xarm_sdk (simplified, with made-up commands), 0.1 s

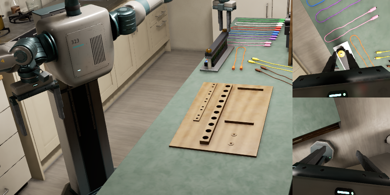R 456 -391 268, 0 0 -100, 0 -100 0, 128. L 56 933 125, 0 0 -100, 98 18 0, 39. Base. Camera 1668 -799 960, -73 50 -47, 61 78 -11
right.set_servo_cartesian([456.0, -391.4, 267.9, 180.0, 0.2, 0.0])
right.set_gripper_position(850)
left.set_servo_cartesian([56.5, 933.4, 124.9, -180.0, 0.2, 100.4])
left.set_gripper_position(258)
base.move(0.0, 0.0, 0.0)

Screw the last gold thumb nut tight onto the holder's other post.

right.set_servo_cartesian([456.3, -391.5, 268.2, 180.0, 0.1, 0.0])
left.set_servo_cartesian([56.7, 933.3, 125.5, -179.9, 0.2, 136.4])
